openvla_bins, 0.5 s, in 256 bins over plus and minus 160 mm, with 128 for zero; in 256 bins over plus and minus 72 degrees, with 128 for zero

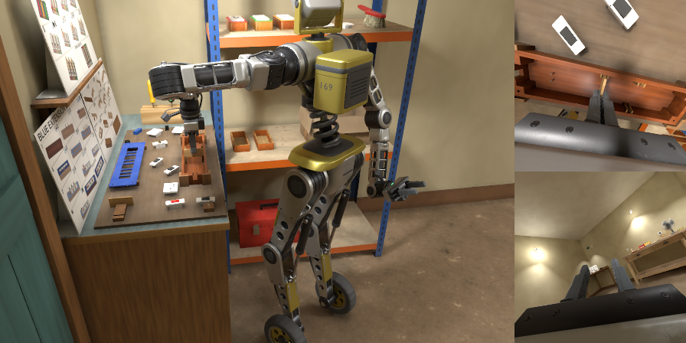R 574 58 1425, 45 -9 -89, -76 49 -43, 40. L -226 -80 1420, 1 88 47, -15 -47 87, 3. Base. Camera 1504, -1 -88 -47

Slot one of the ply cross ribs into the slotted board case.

128 128 128 128 128 128 93 129 137 133 128 128 128 1 128 128 128
